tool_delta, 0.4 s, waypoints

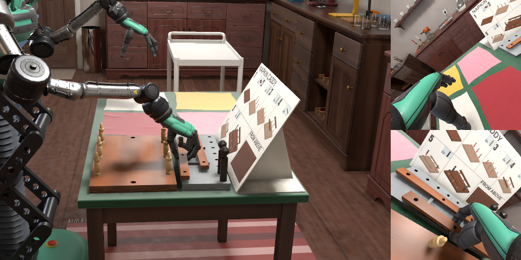R -20 604 1430, 1 100 0, 100 -1 9, 18, tips 15 31 124, 23 65 125, 7 64 125, -10 41 57, -21 40 52. L -199 414 1935, 1 100 0, -99 1 -12, 96, tips 15 12 123, 21 -106 124, 4 -106 125, -13 -107 122, -28 -104 102. Base. Camera 1406, 1 34 94, 100 -3 0

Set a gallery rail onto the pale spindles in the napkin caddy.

R500499494500500500485t503527490i498486496m499486494r499501499l500501499 L500500500500500500500 B500500500
